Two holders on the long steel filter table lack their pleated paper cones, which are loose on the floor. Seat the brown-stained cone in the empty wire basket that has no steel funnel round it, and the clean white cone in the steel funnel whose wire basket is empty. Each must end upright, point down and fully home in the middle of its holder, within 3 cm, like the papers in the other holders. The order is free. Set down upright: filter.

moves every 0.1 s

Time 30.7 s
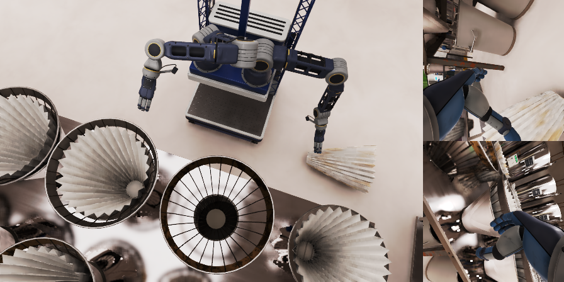C570 R431745379470594487488483402053t512506604i518572605m504572605r490572602e525712413 L660901391537592489528500596081t513531589i518390590m503389591r490389588e642777437

R500519501e500520500 L500519500e500520500
R500518501e500520500 L500518500e500519500
R500519501e500520500 L500519501e500520500
R500520501e500520500 L500520501e500521500
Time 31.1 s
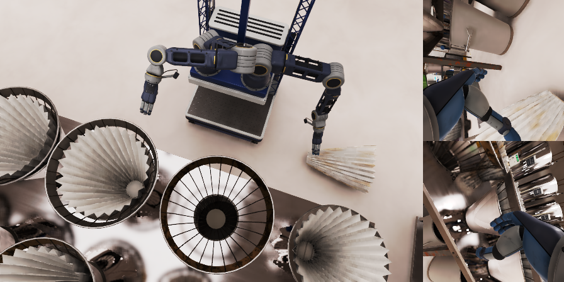C570 R431754379470594487488483402053t512506604i518572605m504572605r490572602e525720413 L660910391537592489528500596081t513531589i518390590m503389591r490389588e642785437

R500520501e500520500 L500519500e500520500
R500518502e500520500 L500518500e500519500
R500518502e500520500 L500518501e500519500
R499519501e499520500 L500519501e500520500
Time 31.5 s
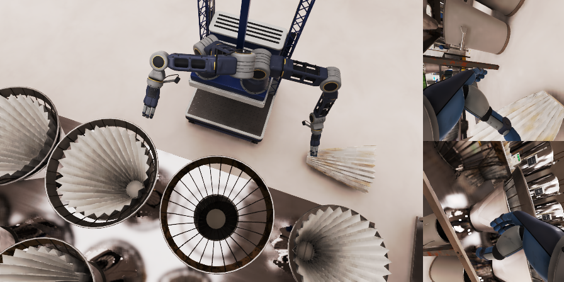C570 R431762379470594487488483402053t512506604i518572605m504572605r490572602e525729413 L660918391537592489528500596081t513531589i518390590m503389591r490389588e642794437

R499519501e499520500 L500519500e500520500
R500519501e500520500 L499518500e500520500
R500518501e500520500 L500518500e500519500
R500520501e500520500 L500520500e500521500
